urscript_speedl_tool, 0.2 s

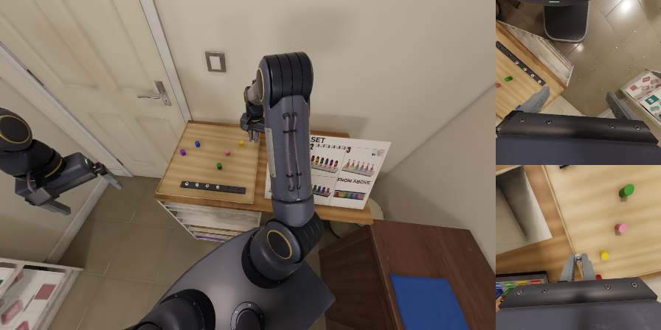R 27 607 568, 0 100 0, -95 0 32, 13. L -391 415 191, 0 100 0, -82 0 -58, 110. Base. Head -35 55. Camera 739, 0 82 57, 100 0 0

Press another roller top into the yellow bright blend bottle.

speedl(in_tool([-0.200, -0.119, -0.001, 0.00, 0.00, 0.00]), a=5) # right
rq_move(255) # right
speedl(in_tool([0.000, 0.000, 0.000, 0.00, 0.00, 0.00]), a=5) # left
rq_move(0) # left
set_base([0.000, 0.000, 0.00])
set_head([0.00, 0.00])
